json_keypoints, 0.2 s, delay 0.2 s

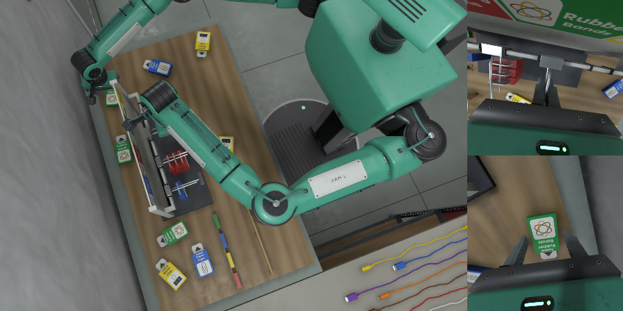R 763 -395 918, 0 0 -100, 94 -33 0, 68. L 640 -122 1080, 15 -1 -99, -9 -100 0, 3. Base. Camera 596 251 2051, -11 -21 -97, -90 44 1
{"right": {"points": [762.9, -395.5, 1038.4, 721.9, -380.8, 918.3, 804.8, -409.7, 918.5]}, "left": {"points": [621.6, -120.6, 1198.4, 638.4, -133.2, 1079.7, 640.6, -110.4, 1079.8]}, "base": [0.0, 0.0, 0.000]}

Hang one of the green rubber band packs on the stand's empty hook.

{"right": {"points": [762.3, -395.0, 1021.1, 721.4, -380.3, 900.9, 804.3, -409.1, 901.2]}, "left": {"points": [622.3, -118.4, 1197.6, 639.7, -129.7, 1078.9, 641.6, -109.8, 1079.0]}, "base": [0.1, 0.2, 0.000]}
